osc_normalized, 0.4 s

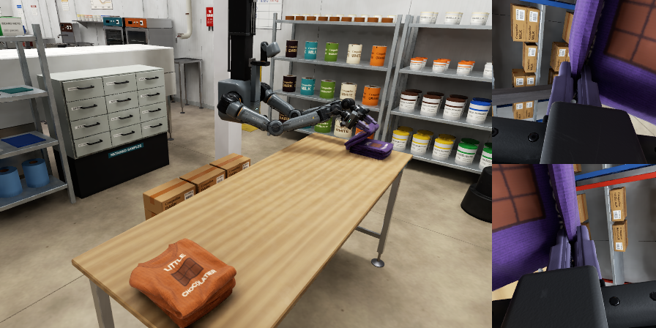R 845 -10 162, 90 11 -42, 43 -6 90, 8. L 865 121 162, 87 -25 -43, -43 6 -90, 8. Base. Camera 1107 -1978 730, -43 81 -40, 88 48 2

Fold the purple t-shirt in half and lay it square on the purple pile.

[-0.002, 0.001, -0.004, 0.000, 0.000, 0.000, 0.84, -0.001, 0.000, -0.003, 0.000, 0.000, 0.000, 0.84, 0.000, 0.000, 0.000]
